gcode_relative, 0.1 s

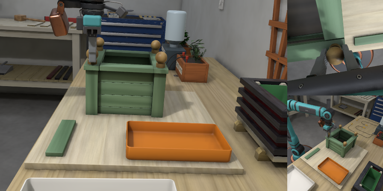R 496 105 200, 0 0 -100, 2 -100 0, 33. Camera 542 -795 396, 12 94 -33, 99 -10 6

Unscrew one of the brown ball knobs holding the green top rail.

G91 G1 X0.0 Y0.0 Z0.0 A0.0 B0.0 C-5.9 S0.0
